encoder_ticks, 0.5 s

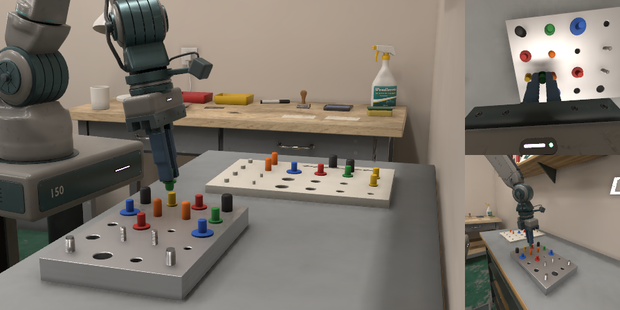R joints 0 18 -24 126 25 31 -52, 460 -136 94, 18 3 -98, 15 -99 0, 10. Torso joints 514. Camera 941 -878 315, -44 87 -22, 89 45 0
2050,2250,1772,3481,2336,2403,1452,10,514

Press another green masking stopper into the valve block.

2201,2265,1763,3484,2382,2413,1254,0,514
